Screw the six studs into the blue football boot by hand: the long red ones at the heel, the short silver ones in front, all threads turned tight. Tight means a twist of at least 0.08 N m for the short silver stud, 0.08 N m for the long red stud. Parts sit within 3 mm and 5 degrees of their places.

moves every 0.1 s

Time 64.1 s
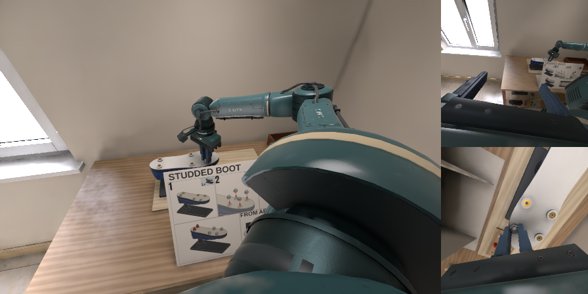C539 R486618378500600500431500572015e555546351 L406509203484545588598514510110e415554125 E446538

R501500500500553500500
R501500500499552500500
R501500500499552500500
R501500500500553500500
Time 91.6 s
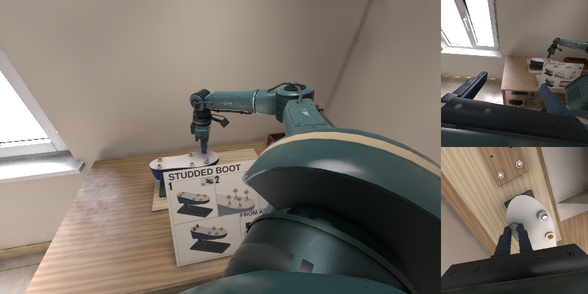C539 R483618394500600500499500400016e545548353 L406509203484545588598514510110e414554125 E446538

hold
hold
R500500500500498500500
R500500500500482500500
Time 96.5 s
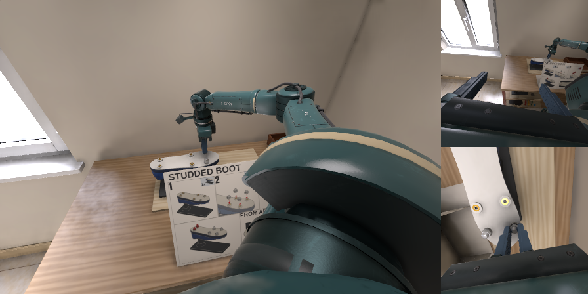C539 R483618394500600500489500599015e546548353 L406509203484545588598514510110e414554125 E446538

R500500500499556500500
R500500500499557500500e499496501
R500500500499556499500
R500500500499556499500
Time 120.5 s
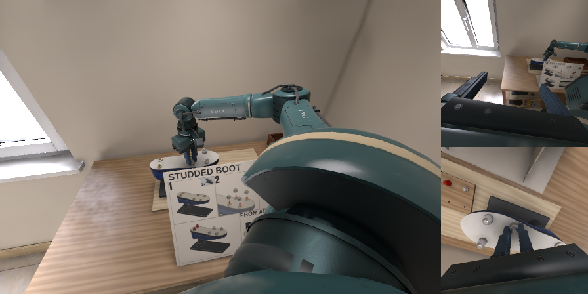C539 R473618375500600500430500429016e544548354 L406509203484545588598514510110e414554125 E446538

hold
R500500500500502500500
R500500500500519500494e498497501
R500500500500541500500
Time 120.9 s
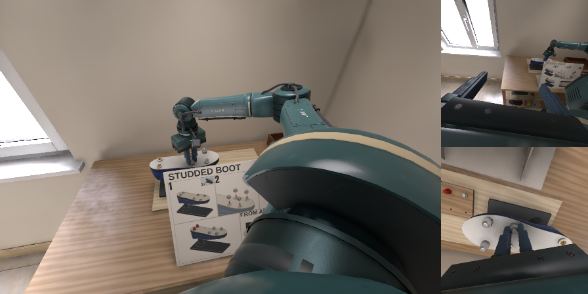C539 R473617375500600500417500444016e543548354 L406509203484545588598514510110e414553125 E446538

R500500500500553500500
R500500500499556500500
R500500500499556500500
R500500500499557500500
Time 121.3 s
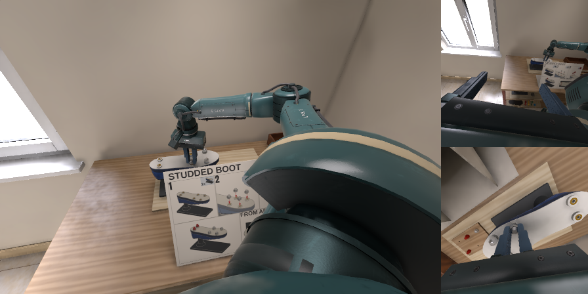C539 R473617375500600500403500523015e544548354 L406509203484545588598514510110e414553125 E446538

R500500500499557500500e500499500
R500500500499557500500
R500500500500557500500
R500500500500557499500
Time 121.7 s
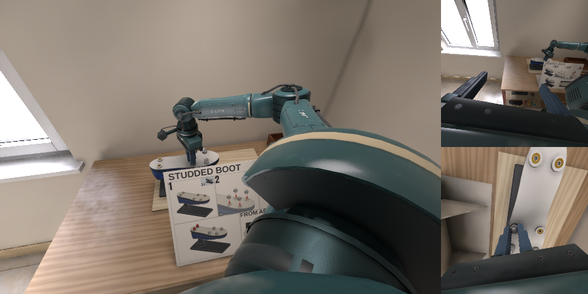C539 R472618375500600501453499588015e543548354 L406509203484545588598514510110e414554125 E446538

R500500500499556500500
R500500500499556500500e501497500
R500500500499556500500
R500500500500556500500
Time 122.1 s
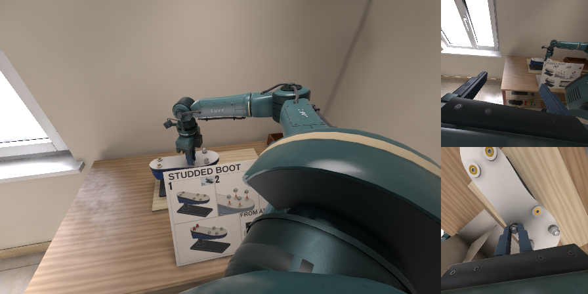C539 R473617375500600500533500594015e543548354 L406509203484545588598514510110e414553125 E446538

R500500500500556500500
R500500500499556500500
R500500500499556500500
R500500500499557500500
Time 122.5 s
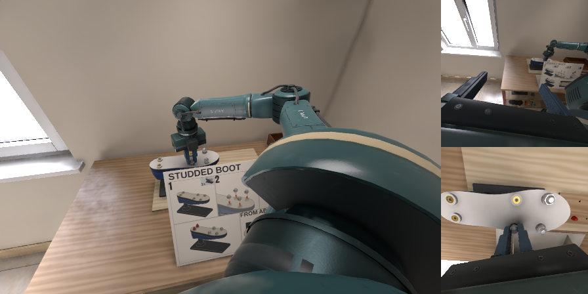C539 R473617375500600500592500538015e543549354 L406509203484545588598514510110e414553125 E446538

R500500500499557500500
R500500500499556500500e501497500
R500500500499557500500
R500500500499556499500
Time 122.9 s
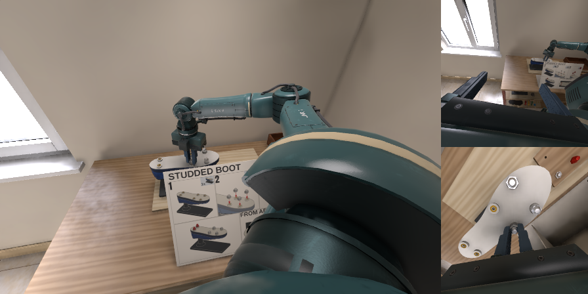C539 R473617375500600500590500457015e543548354 L406509203484545588598514510110e414553125 E446538

R500500500499556499500
R500500500500555500500
R500500500500538500500
R500500500500516500500
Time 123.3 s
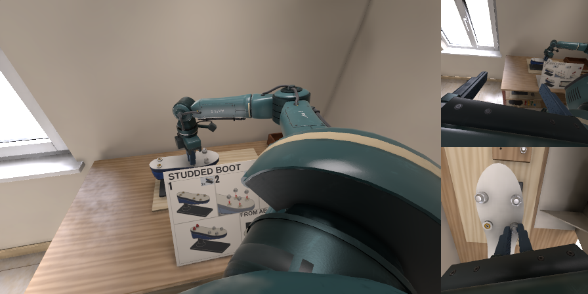C539 R473617375500600500546500411015e543549354 L406509203484545588598514510110e414553125 E446538

hold
hold
R500500500500500500510
R500500500500500500509
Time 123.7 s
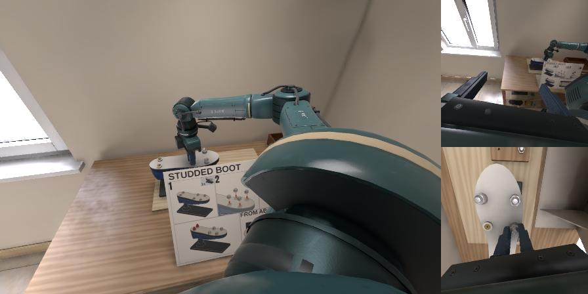C539 R473617375500600500545500411022e543549354 L406509203484545588598514510110e414553125 E446538

hold
hold
R500500500500498500500
R500500500500482500500
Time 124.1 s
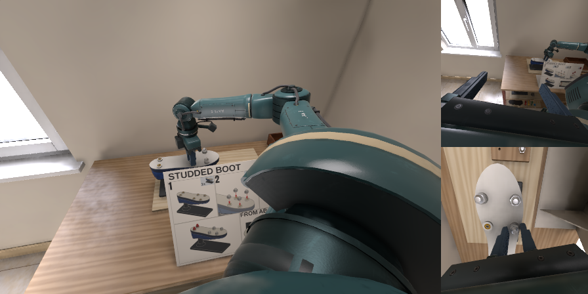C539 R473617375500600500549500413024e543549354 L406509203484545588598514510110e414553125 E446538

R500500500500461500500
R500500500500449500500
R500500500500446500500e500498500
R500500500501446500500
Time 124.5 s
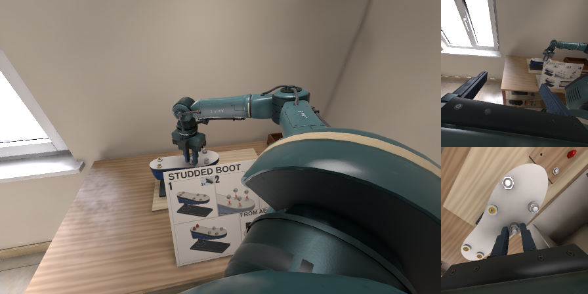C539 R473618375500600499595500469024e543549354 L406509203484545588598514510110e414553125 E446538

R500500500501446500500
R500500500500445500500
R500500500500445500500
R500500500501446501500e502497500
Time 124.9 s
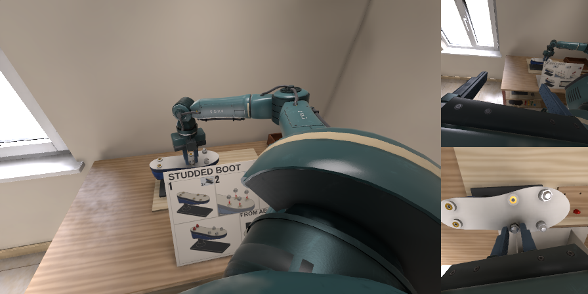C539 R472618375500600500588500547024e543549354 L406509203484545588598514510110e414554125 E446538

R500500500501446501500
R500499500500446500500
R500500500500446500500
R500500500500446500500
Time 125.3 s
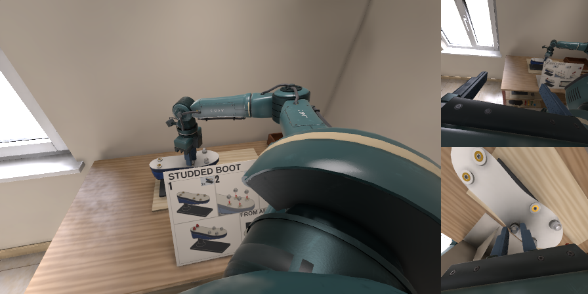C539 R473617375500600500527500596024e543548354 L406509203484545588598514510110e414553125 E446538

R500500500501446500500
R500500500501446500500e501497500
R500500500500446500500
R500500500500446500500
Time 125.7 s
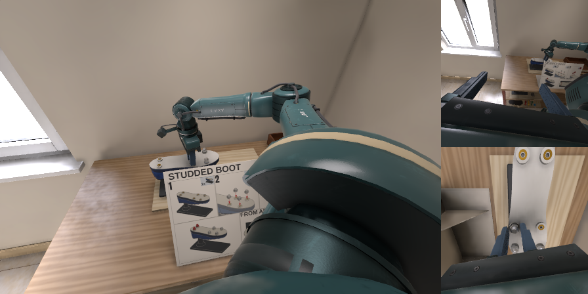C539 R473617375500600500449500586024e543548354 L406509203484545588598514510110e414553125 E446538

R500500500500446500500
R500500500500446500500
R500500500500446500500
R500500500500446501500
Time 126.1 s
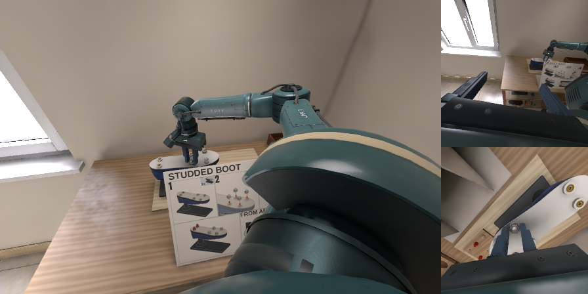C539 R473617375500600500403500523024e543548354 L406509203484545588598514510110e414553125 E446538

R500500500500445501500e501497500
R500500500501445500500
R499500500501446500500
R500500499500446500500
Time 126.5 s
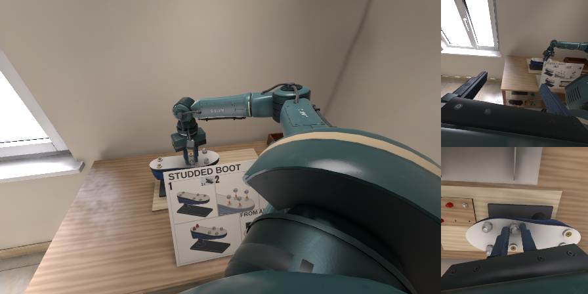C539 R472617375500600500416500446024e543548354 L406509203484545588598514510110e414553125 E446538

R500500500500448500500
R500500500500464500500
R500500500500485500500
hold
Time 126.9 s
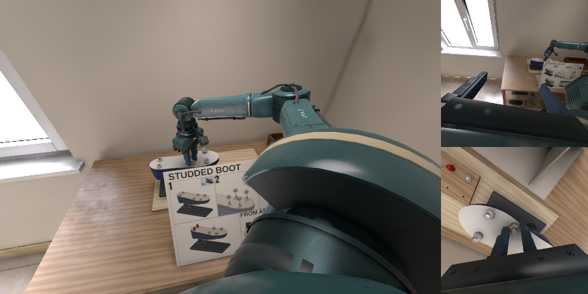C539 R473617375500600499446499416024e543548354 L406509203484545588598514510110e414553125 E446538

hold
R500500500500500500487
hold
hold
hold
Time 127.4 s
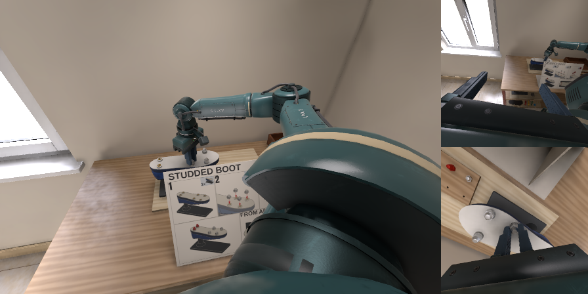C539 R473617375500600499446499416016e543548354 L406509203484545588598514510110e414553125 E446538

R500500500500509500500
R500500500500531500494
R500500500500549500500e501498500
R500500500500555500500
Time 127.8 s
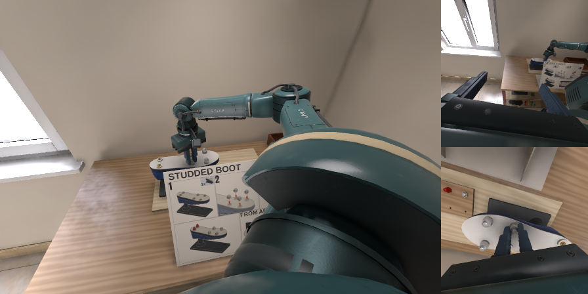C539 R473617375500600500417500444015e543548354 L406509203484545588598514510110e414553125 E446538

R500500500500556500500
R500500500499556500500
R500500500499556500500
R500500500499557500500e500499500
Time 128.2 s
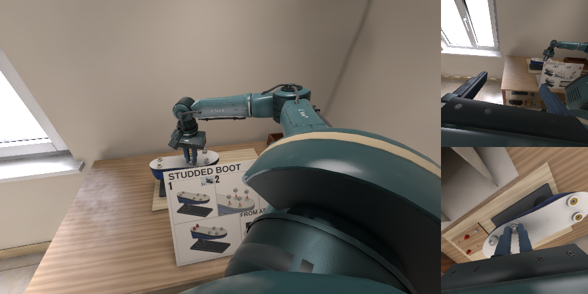C539 R473617375500600500403500523015e544548354 L406509203484545588598514510110e414553125 E446538

R500500500500557500500
R500500500500556500500
R500500500499556500500
R500500500499557500500
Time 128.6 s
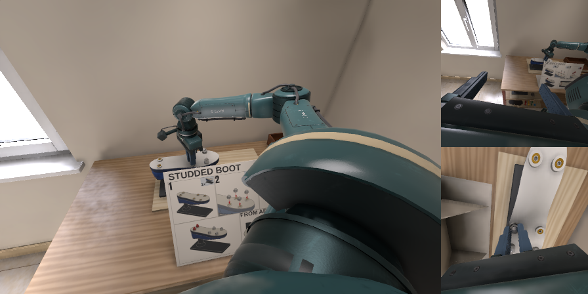C539 R472618375500600501443499582015e543548354 L406509203484545588598514510110e414554125 E446538

R500500500499556500500e500499500
R501500500499556500500
R501500500499557499500
R501500500499556499500
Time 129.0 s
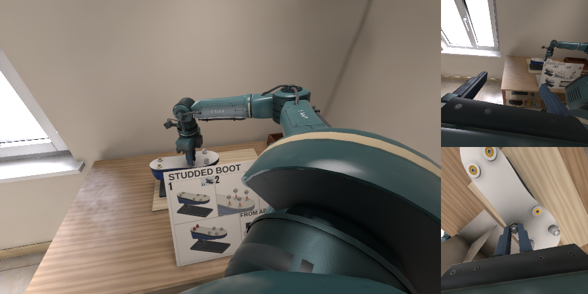C539 R473618375500600500534500594015e543549354 L406509203484545588598514510110e415554125 E446538

R500500500500556500500
R500500500500556500500e501499500
R500500500499556500500
R500500500499557500500
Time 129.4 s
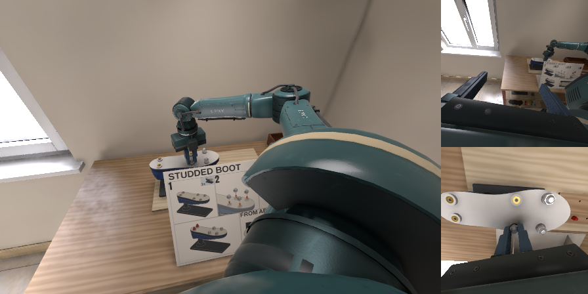C539 R473617375500600500592500538015e543548354 L406509203484545588598514510110e414553125 E446538

R500500500499556500500
R500500500499556500500
R500500500499556500500e500499500
R500500500499556499500
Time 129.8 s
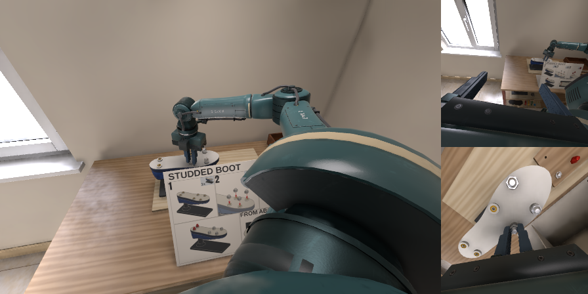C539 R473618375500600500590500457015e543549354 L406509203484545588598514510110e414554125 E446538

R500500500499556499500
R500500500500557500500
R500500500500547500500
R500500500500526500500
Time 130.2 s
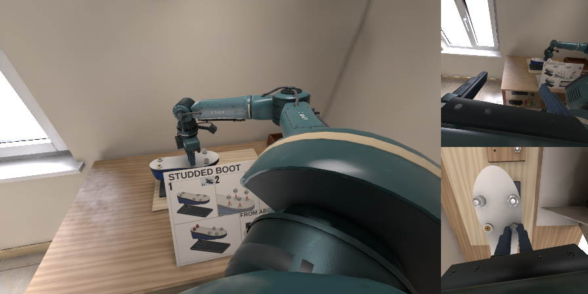C539 R473618375500600500533500406015e543550354 L406509203484545588598514510110e414554125 E446538

R500500500500508500500
hold
hold
R500500500500500500510
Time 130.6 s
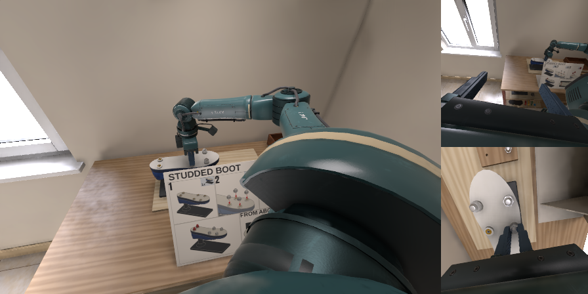C539 R473618375500600500526500404015e544550354 L406509203484545588598514510110e414554125 E446538

R500500500500500500509
hold
hold
R500500500500492500500
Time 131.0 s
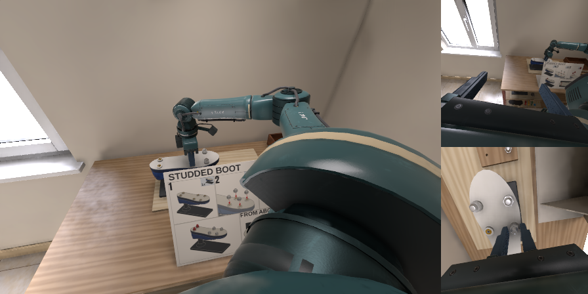C539 R473618375500600500527500404024e544550354 L406509203484545588598514510110e414554125 E446538

R500500500500471500500e499495501
R500500500500453500500
R500499500500447500500
R500500500500446500500
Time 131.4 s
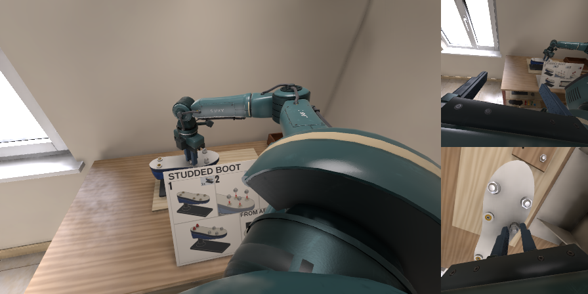C539 R473617375500600500575500434024e543548354 L406509203484545588598514510110e414553125 E446538

R500501500501446500500
R500500500501446500500
R500500500500446500500
R500500500500447500500
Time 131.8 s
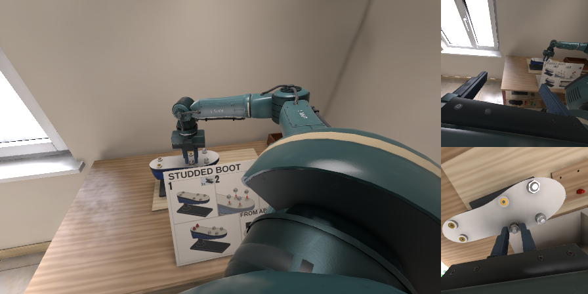C539 R473617375501600500598499518024e543549354 L406509203484545588598514510110e414553125 E446538

R500500500500446501500
R500500500501445501500e502495500
R500500500501446500500
R500499500501446500500
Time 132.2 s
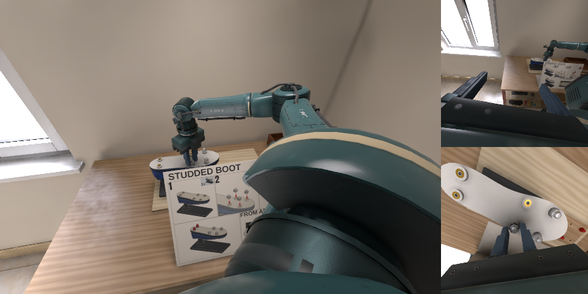C539 R473618375500600500563500578024e543548354 L406509203484545588598514510110e414553125 E446538

R500500500500446500500
R500500500500446500500
R500500500500446500500
R500500500500446500500
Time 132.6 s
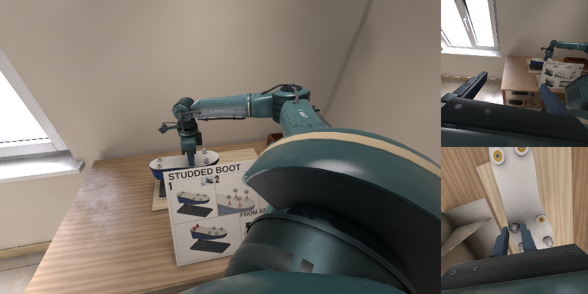C539 R473617375500600500478500598024e543548354 L406509203484545588598514510110e414553125 E446538

R500500500500446500500
R500500500500445500500
R500500500501446501500
R500501500501446501500e499496501
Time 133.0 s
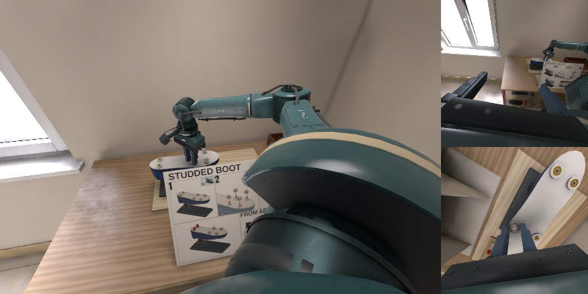C539 R473617375500600500414499552024e544548354 L406509203484545588598514510110e414553125 E446538

R500500500500446500500
R499499500500446500500
R500500500500446500500
R500501500501446500500
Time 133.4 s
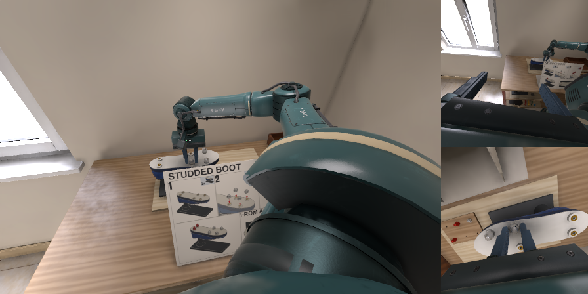C539 R473617375500600500403500474024e543547354 L406508203484545588598514510110e414553125 E446538

R500500500501445500500
R500500500500454500500
R500500500500475500500
R500500500
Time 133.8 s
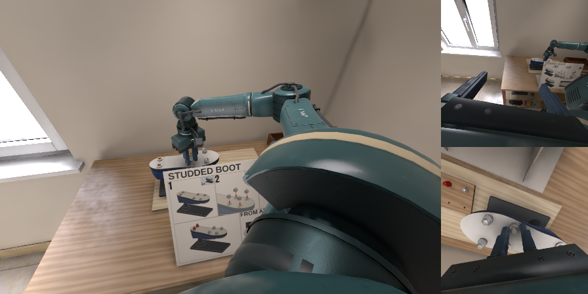C539 R473617375500600500429500430024e543547354 L406508203484545588598514510110e414553125 E446538

R500500500500499500500
hold
hold
R500500500500500500487
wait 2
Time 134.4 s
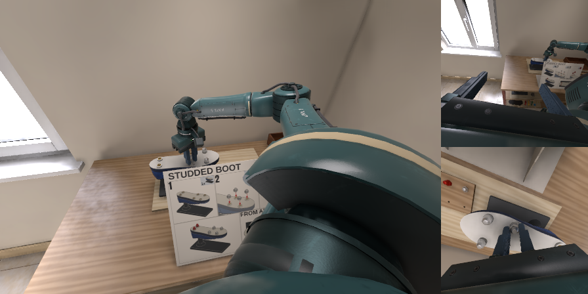C539 R472617375500600500430500429016e543547354 L406508203484545588598514510110e414553125 E446538

hold
R500500500500509500500
R500500500500531500494
R500500500500548500500e500499500
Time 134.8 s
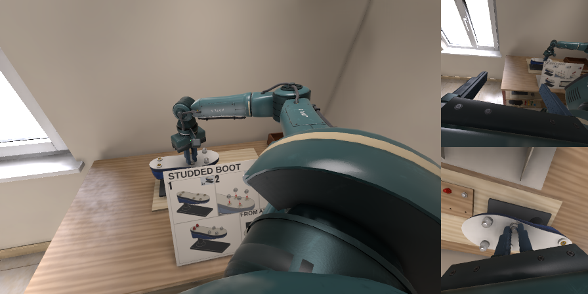C539 R472617375500600500417500444016e543548354 L406508203484545588598514510110e414553125 E446538

R500500500499555500500
R500500500499557500500
R500500500499557500500
R500500500499557500500
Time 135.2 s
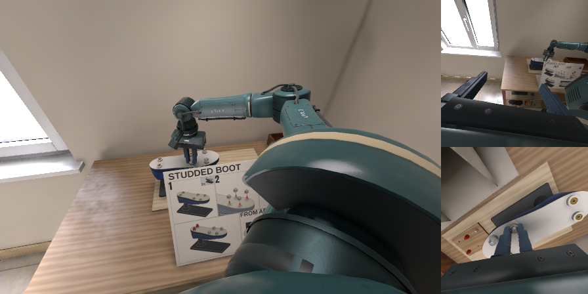C539 R473617375500600500401500513015e543548354 L406509203484545588598514510110e414553125 E446538

R500500500499556500500e500498500
R500500500500556500500
R500500500500557499500
R500500500499556500500
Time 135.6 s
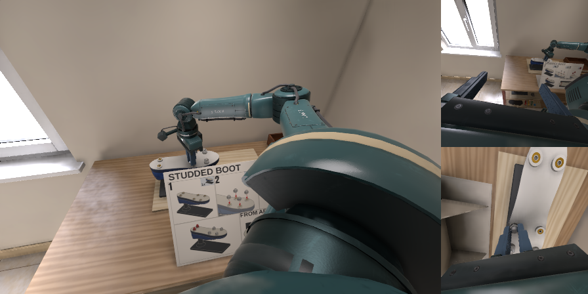C539 R473618375500600500452500588016e543548354 L406509203484545588598514510110e414554125 E446538

R500500500499556500500
R500500500500556500500
R500500500500556500500e498498501
R500500500499556500500
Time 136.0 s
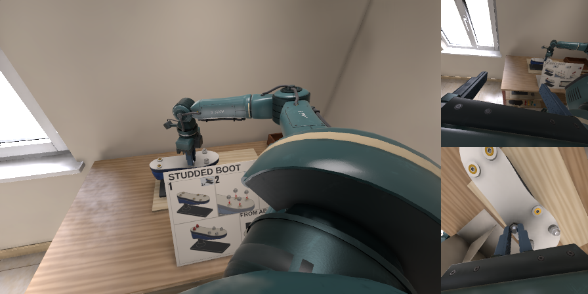C539 R473618375500600500533500594015e543548354 L406509203484545588598514510110e414554125 E446538

R500500500499556500500
R500500500499557500500
R500500500500557500500
R500500500500557500500
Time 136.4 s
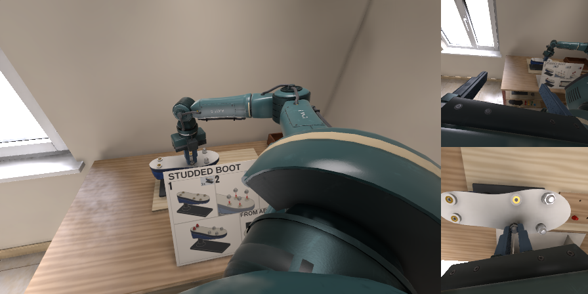C539 R473618375500600500593500538015e543549354 L406509203484545588598514510110e414553125 E446538

R500500500499556500500
R500500500499556500500e500499500
R500500500499556499500
R500500500499556499500
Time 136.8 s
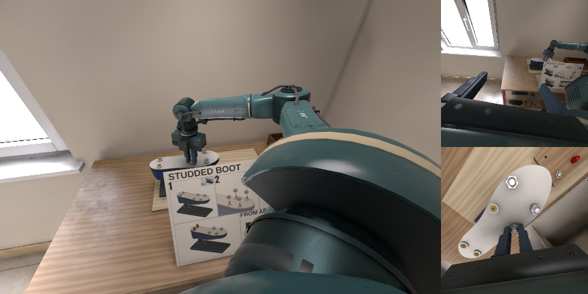C539 R473618375500600500590500457016e543549354 L406509203484545588598514510110e414553125 E446538

R500500500499556500500
R500500500500548500500
R500500500500527500500
hold
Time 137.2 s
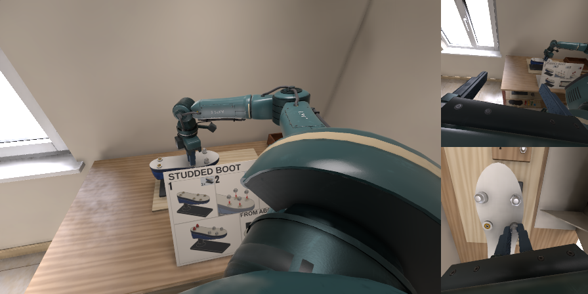C539 R472618375500600500546500411015e543550354 L406509203484545588598514510110e414554125 E446538

hold
R501500500500500500510
R500500500500500500509
R500500500
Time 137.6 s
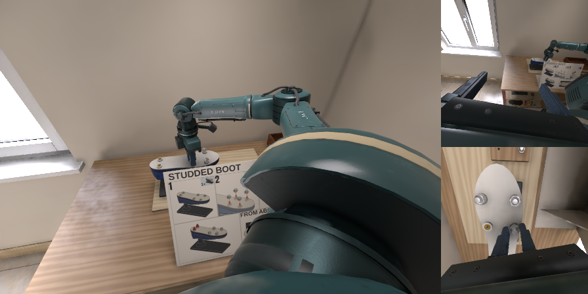C539 R473618375500600500545500411024e544550354 L406509203484545588598514510110e414554125 E446538

hold
R500500500500498500500
R500500500500482500500
R500500500500461500500e498496501
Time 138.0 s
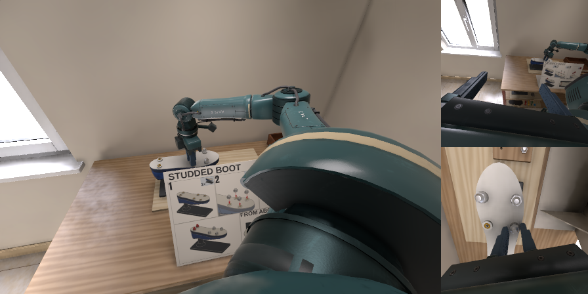C539 R473618375500600500555500416024e544550354 L406509203484545588598514510110e414553125 E446538

R500500500500449500500
R500500500501447500500
R500500500501446500500
R500500500500445500500
